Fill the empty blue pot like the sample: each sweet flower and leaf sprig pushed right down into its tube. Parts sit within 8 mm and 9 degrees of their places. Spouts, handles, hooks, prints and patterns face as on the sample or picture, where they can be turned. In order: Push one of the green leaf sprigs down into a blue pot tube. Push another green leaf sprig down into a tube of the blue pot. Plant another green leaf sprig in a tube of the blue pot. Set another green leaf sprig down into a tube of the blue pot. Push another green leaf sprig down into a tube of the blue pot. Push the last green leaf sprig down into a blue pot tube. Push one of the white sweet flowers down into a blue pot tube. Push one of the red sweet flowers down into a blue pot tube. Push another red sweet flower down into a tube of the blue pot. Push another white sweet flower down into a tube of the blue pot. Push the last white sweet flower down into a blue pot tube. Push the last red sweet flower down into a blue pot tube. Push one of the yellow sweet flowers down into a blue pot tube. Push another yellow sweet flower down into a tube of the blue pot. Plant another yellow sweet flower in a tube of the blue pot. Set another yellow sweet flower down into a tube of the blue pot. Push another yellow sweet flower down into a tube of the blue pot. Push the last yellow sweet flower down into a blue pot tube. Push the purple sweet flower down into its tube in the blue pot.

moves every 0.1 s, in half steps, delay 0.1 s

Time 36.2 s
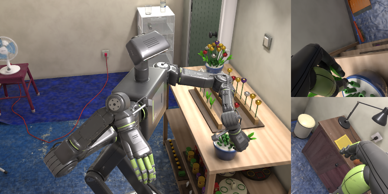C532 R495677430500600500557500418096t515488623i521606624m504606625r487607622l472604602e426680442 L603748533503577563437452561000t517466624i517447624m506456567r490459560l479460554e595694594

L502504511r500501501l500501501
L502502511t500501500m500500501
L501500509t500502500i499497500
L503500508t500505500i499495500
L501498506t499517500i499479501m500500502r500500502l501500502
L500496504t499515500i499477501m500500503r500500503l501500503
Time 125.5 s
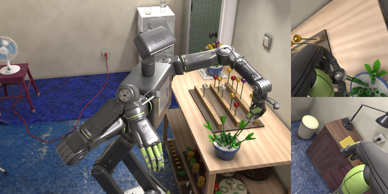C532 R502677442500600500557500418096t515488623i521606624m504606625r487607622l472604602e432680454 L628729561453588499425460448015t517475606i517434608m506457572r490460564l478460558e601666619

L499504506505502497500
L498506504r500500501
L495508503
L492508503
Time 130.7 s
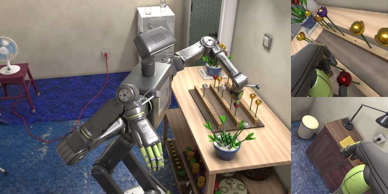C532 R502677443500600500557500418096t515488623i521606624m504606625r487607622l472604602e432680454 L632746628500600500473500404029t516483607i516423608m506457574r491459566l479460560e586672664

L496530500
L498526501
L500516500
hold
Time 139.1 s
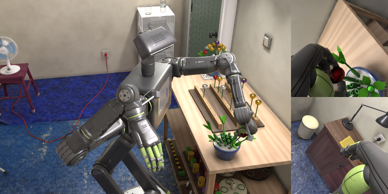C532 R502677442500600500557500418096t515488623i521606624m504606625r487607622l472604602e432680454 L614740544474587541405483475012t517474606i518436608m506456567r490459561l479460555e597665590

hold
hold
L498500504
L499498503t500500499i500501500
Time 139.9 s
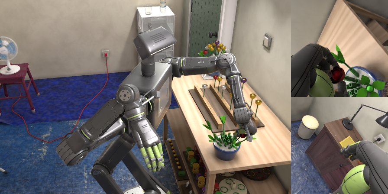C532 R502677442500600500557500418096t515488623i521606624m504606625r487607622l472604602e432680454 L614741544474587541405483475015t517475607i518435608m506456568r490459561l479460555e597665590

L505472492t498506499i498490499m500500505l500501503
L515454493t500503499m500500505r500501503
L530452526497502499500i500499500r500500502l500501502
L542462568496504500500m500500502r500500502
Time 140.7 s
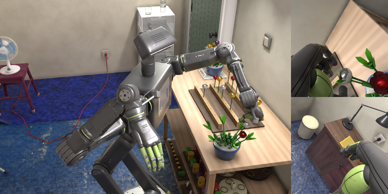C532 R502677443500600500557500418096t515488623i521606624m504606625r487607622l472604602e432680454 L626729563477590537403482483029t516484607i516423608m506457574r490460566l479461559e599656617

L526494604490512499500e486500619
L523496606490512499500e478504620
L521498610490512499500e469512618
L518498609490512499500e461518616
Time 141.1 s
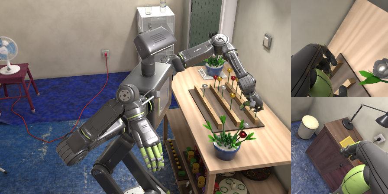C532 R502677442500600500557500418096t515488623i521606624m504606625r487607622l472604602e432680454 L632729583480592532402481491029t516484607i516423608m506457574r490460566l479461559e596657636

L513502609490510499500e454536615
L512502610490510499500e446550614
L509502610490512499500
L506502612491512496500
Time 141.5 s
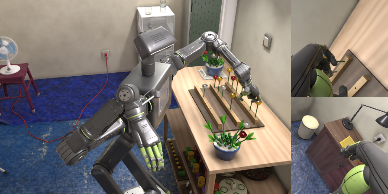C532 R502677443500600500557500418096t515488623i521606624m504606625r487607622l472604602e432680454 L636729606483595526402482501029t516484607i516423608m506457574r490460566l479461559e585664662

L502504609491512496500
L499504609490512499500
L497504610490512499500
L493506610492512498500
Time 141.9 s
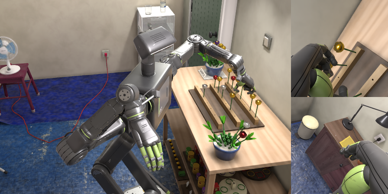C532 R502677443500600500557500418096t515488623i521606624m504606625r487607622l472604602e432680454 L637730630487597520402484512029t516484607i516423608m506457574r490460566l479461559e568676681

L489506608491512496500
L488506606491512496500
L484508607493512497500e428554521
L482510605493512497500
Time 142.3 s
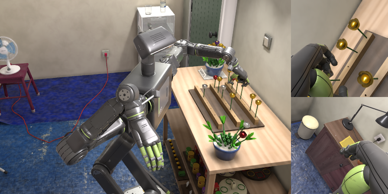C532 R502677443500600500557500418096t515488623i521606624m504606625r487607622l472604602e432680454 L635732654491599514403488522029t516484607i516423608m506457574r490460566l479461559e550688691

L480512604491512496500
L475514605492512498500
L471512602493512497500e461534501
L470514601492514495500e468532498
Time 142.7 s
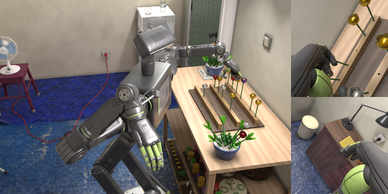C532 R502677443500600500557500418096t515488623i521606624m504606625r487607622l472604602e432680454 L630735677494600508405492531029t516484607i516423608m506457574r490460566l479461559e537697693

L468518600492514495500e478522499
L465518599493512497500e487516498
L462524594496510498500e493516497
L465528585496508498500
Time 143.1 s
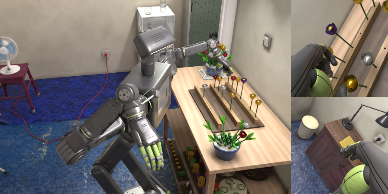C532 R501677443500600500557500418096t515488623i521606624m504606625r487607622l472604602e432680454 L622739702499600501409498541029t516484607i516423608m506457574r490460566l479461559e532704692

L476534560
L486532534500502500500
L494518513
hold
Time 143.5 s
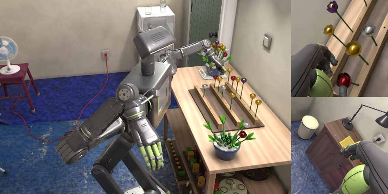C532 R501677443500600500557500418096t515488623i521606624m504606625r487607622l472604602e432680454 L617746714500600499410500544029t516484607i516423608m506457574r490460566l479461559e532705692

hold
hold
hold
L502500499
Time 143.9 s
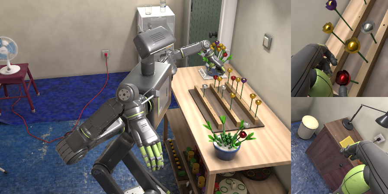C532 R501677443500600500557500418096t515488623i521606624m504606625r487607622l472604602e432680454 L617746714500600499410500544029t516484607i516423608m506457574r490460566l479461559e532705692

L504506500
L508516502
L508524502
L504528500
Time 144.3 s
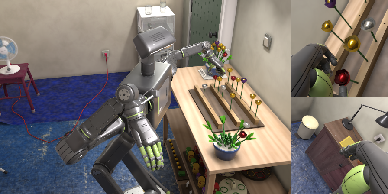C532 R501677443500600500557500418096t515488623i521606624m504606625r487607622l472604602e432680454 L618749715500600499410500544029t516484607i516423608m506457574r490460566l479461559e533705692

L502522499
hold
L501500497
hold
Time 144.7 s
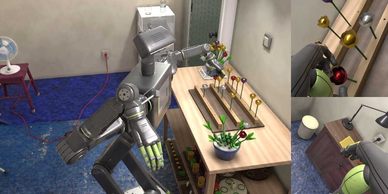C532 R501677443500600500557500418096t515488623i521606624m504606625r487607622l472604602e432680454 L618753715500600499410500544029t516484607i516423608m506457574r490460566l479461559e533706691

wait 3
L504500495
hold
hold
L501496497
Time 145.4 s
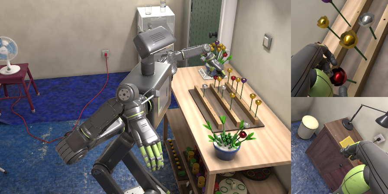C532 R501677443500600500557500418096t515488623i521606624m504606625r487607622l472604602e432680454 L618753714500600499410500544029t516484607i516423608m506457574r490460566l479461559e533706691

hold
Lt500498500i500503500
Lt500495500i500505500
Li501505500
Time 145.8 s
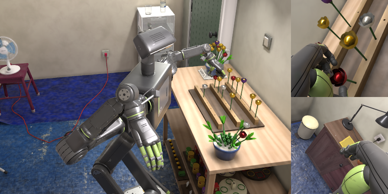C532 R501677443500600500557500418096t515488623i521606624m504606625r487607622l472604602e432680454 L618753714500600499410500544028t516483607i516424608m506457574r490460566l479461559e533706692

Lt501495500i501505500
Li501505500
hold
Lt500502500i500501500
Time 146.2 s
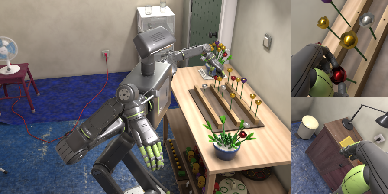C532 R501677443500600500557500418096t515488623i521606624m504606625r487607622l472604602e432680454 L618753714500600499410500544019t517478607i517431608m506457574r490460566l479461559e533706692

Lt499501499i500502499m500500499r500500499
Lt499499499m500500497r500500497l500500497
Lt500497499i500504499l501500497
Lm500500497r500500497
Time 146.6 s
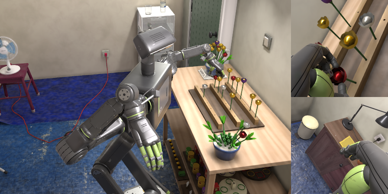C532 R501677443500600500557500418096t515488623i521606624m504606625r487607622l472604602e432680454 L618753714500600499410500544018t516478606i517433607m506457571r491460564l479461557e533706692

Li501504499m500500497r500500497l501499498
Lt500498499m500500497
L501492497m500500497r499499498l500499498
L501486497i500504499
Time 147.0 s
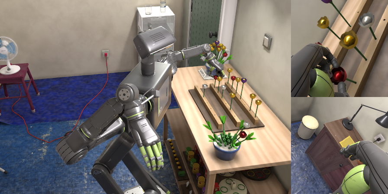C532 R501677443500600500557500418096t515488623i521606624m504606625r487607622l472604602e432680454 L618753714500600499410500544017t517477606i518434607m506456568r491460561l479460555e533706692

L501472497
L503450498r500499499l500500499
L503426498
L501406497502502499500
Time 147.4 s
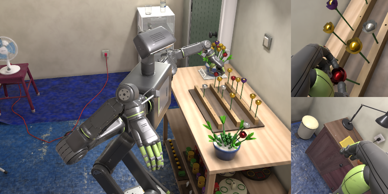C532 R501677443500600500557500418096t515488623i521606624m504606625r487607622l472604602e432680454 L618742714500600499410500544016t517476606i517435607m506456567r490459560l478459554e533703692

L500396496502508499500t500499500i500502499e518478503
L500394496501514497500
L504396488500522496500i500501500m500500501l500500501
L508404474501528494500t500501500r500500501
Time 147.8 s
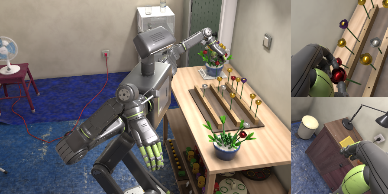C532 R501677443500600500557499418096t515488623i521606624m504606625r487607622l472604602e432680454 L618720713503600500415502553015t517476606i518435607m506456567r490458559l478459554e538697693

L517422447501532494500m500500502r500500502l501501502
L525444419501532494500i500501500m500500502r500501502
L527464403503532493500t500499500i500502500m500500502r500501502l501501502
L524474398503532493500t500498499i500502499l500500501
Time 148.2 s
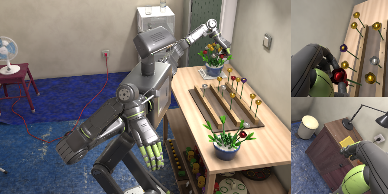C532 R502677443500600500557500418096t515488623i521606624m504606625r487607622l472604602e432680454 L622707701507600501429505570016t517477606i517435608m506457569r490459561l479460555e542693693

L520480396502532492500
L516486393502532492500t500499500e512500497
L512488394503532493500i500501500
L509490393503532493500m500500501r500500501l500500501
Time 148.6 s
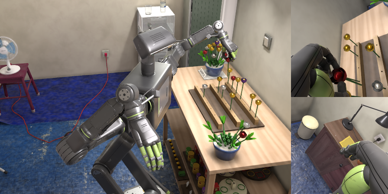C532 R502677443500600500557500418096t515488623i521606624m504606625r487607622l472604602e432680454 L626703675514599501451506587015t517476607i518435608m506457570r490460562l478460556e545691692

L505494394505532492500
L500496394505530492500m500500502r500500501
L493496394505530492500r500500501l501500501
L489498394505532492500
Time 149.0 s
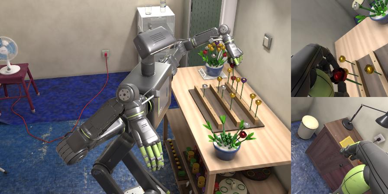C532 R502677443500600500557500418096t515488623i521606624m504606625r487607622l472604602e432680454 L626702655519598502470504595015t517476607i517435608m506457571r490460563l478461557e548689691

L486500393505532492500m500500501r500500501
L483500396506530494500
L476502397507530493500
L472504397507530493500l500500501
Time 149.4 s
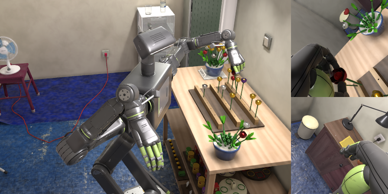C532 R502677443500600500557500418096t515488623i521606624m504606625r487607622l472604602e432680454 L622703629525597502497499600015t517476607i517435608m506457572r490460564l479461558e555683689

L469506400507530493500
L464506400507530493500
L459508403507530493500m500500501e536462475
L456508405507530493500
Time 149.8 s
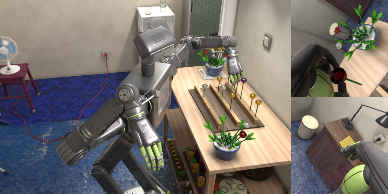C532 R502677443500600500557500418096t515488623i521606624m504606625r487607622l472604602e432680454 L615704609530595502517492598015t517476607i517435608m506457572r490460565l479461559e561679686

L452508407509530492500
L447514410510530494500
L442516414510528494500
L439518416510528494500
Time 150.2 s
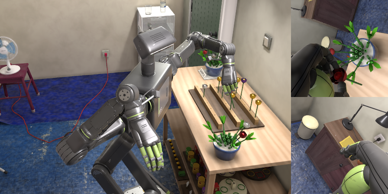C532 R502677443500600500557500418096t515488623i521606624m504606625r487607622l472604602e432680454 L603708587536593503540482590015t517476607i517435608m506457573r490460565l479461559e574667676

L435520421510530494500e548452437
L432524424511530495500e547450428
L429530431511528495500e547456419
L427538435510526494500e546462411
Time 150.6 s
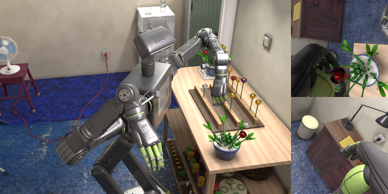C532 R502677443500600500557500418096t515488623i521606624m504606625r487607622l472604602e432680454 L590712571541591503555473579015t517476607i517435608m506457573r490460565l479461559e582659664

L434550442509522495500e542472408
L444562455507518496500
L466562472503512498500
L493552488
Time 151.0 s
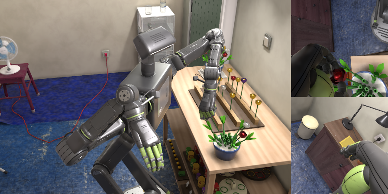C532 R502677442500600500557500418096t515488623i521606624m504606625r487607622l472604602e432680454 L576726559545589503566464566015t517476607i517435608m506457573r490460565l479461559e593654641

L507532500
L505510504500500500500
hold
hold
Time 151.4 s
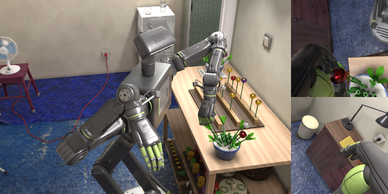C532 R502677443500600500557500418096t515488623i521606624m504606625r487607622l472604602e432680454 L577730559545589503566465566015t517476607i517435608m506457573r490460565l479461559e594656640

hold
hold
L502500503
L501500506
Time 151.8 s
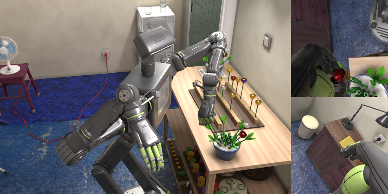C532 R502677442500600500557500418096t515488623i521606624m504606625r487607622l472604602e432680454 L577730558545589503566465566015t517476607i517435608m506457573r490460565l479461559e594656640

hold
L500498504
hold
hold
L502502499498500501500
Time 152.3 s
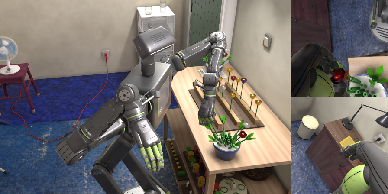C532 R502677442500600500557500418096t515488623i521606624m504606625r487607622l472604602e432680454 L577730559545589503566465566015t517476607i517435608m506457573r490460565l479461559e594656640

L503504498496502500500
L504504500
L504504502
L504506502
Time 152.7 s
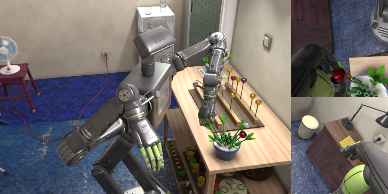C532 R502677443500600500557500418096t515488623i521606624m504606625r487607622l472604602e432680454 L578731558545589501567466566015t517476607i517435608m506457573r490460565l479461559e595657641

L504506502
L504508502
L504508502
L504506502
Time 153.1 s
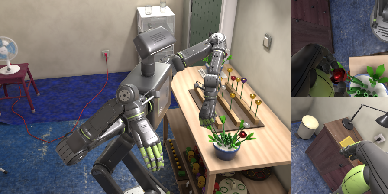C532 R502677442500600500557500418096t515488623i521606624m504606625r487607622l472604602e432680454 L578733558545589501567466566015t517476607i517435608m506457573r490460565l479461559e595658641

Lt500501500
hold
hold
L504504502t500498499i500502499m500500499l500500499
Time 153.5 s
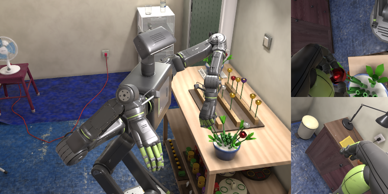C532 R502677443500600500557500418096t515488623i521606624m504606625r487607622l472604602e432680454 L579734558545589501567466566016t517477607i517435608m506457573r490460565l479461559e595659641

L507510503m500500498r500500498l500500498e501500497
L509516504i500503499m500500497
L511520503t500498500r500500497l500500498
L514524503m500499498r500499498
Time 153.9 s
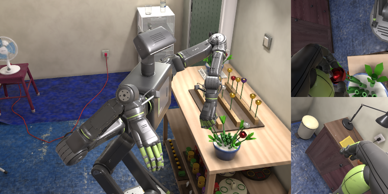C532 R502677443500600500557500418096t515488623i521606624m504606625r487607622l472604602e432680454 L580735558545589501567466566014t517475606i518436607m506457570r490460563l478461557e595659640

L514524503l501499498
L514524503
L514524503
L509516504
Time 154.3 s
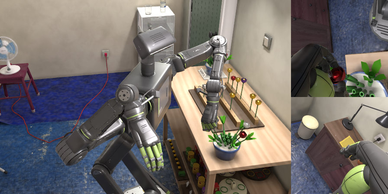C532 R501677443500600500557500418096t515488623i521606624m504606625r487607622l472604602e432680454 L582741558545589501567466566013t517474606i518437607m506456568r490459561l479460555e597663640

hold
hold
hold
L501500502i500501500
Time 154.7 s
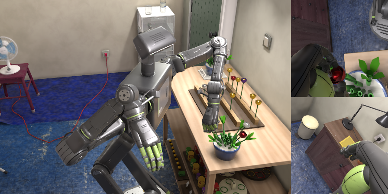C532 R502677443500600500557500418096t515488623i521606624m504606625r487607622l472604602e432680454 L583742558545589501567466566014t517475607i518436607m506456567r490459561l479460555e597663640

Lt500500499i500501500m500499500
L499498503t500502500i500498500m500499500
L498496501t499505500i499496500m500501500
L498494501t497510502i498487499m500501502r500500501l500500501
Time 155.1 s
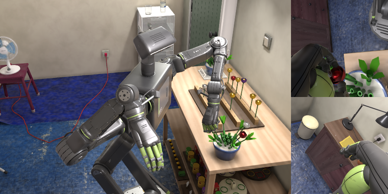C532 R502677443500600500557500418096t515488623i521606624m504606625r487607622l472604602e432680454 L583742559545589501567466566015t517475606i518435608m506455567r490459561l479460555e597663640

L496490500t499509501m500501504r500500502l500500502
L487472501t500503500i499493500m500501505
L484454508m500500504r500500502l500500502
L510450539498492504500r500500502e472484557
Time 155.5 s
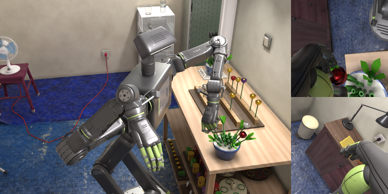C532 R502677442500600500557500418096t515488623i521606624m504606625r487607622l472604602e432680454 L582739558545589501567466566030t516485608i516423607m506456571r490459563l479460557e596662640

L542456568494486506500m500500502e455506603
L558472586489478509500r500501502l500501501e441532621
L562486593487472510500e432546617
L558494598488470512500
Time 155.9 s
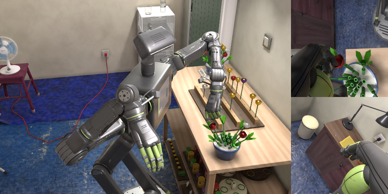C532 R502677443500600500557500418096t515488623i521606624m504606625r487607622l472604602e432680454 L588730570541591501561472574028t516483607i516423608m506457574r490459565l479460558e587663660

L552496600488468512500l500500501
L546500601490468511500
L540502602490468511500
L533504607490468511500
